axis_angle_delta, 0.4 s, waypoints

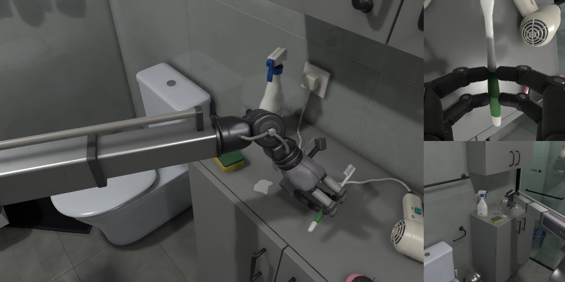R 893 -499 983, 32 -60 -73, -12 -79 60, 6, tips 18 -12 130, 18 9 130, -18 12 130, -18 -13 130. Camera 435 -677 1594, 44 58 -69, 78 -62 -2

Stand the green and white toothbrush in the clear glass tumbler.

position: 3.7 5.7 6.4; rotation: -0.19 -0.92 0.35 26.0; gripper: 0.0; thumb: 0.0 0.5 -0.3; index: 0.0 -0.9 -0.5; middle: 0.0 -0.9 -0.5; ring: 0.0 1.0 -0.5
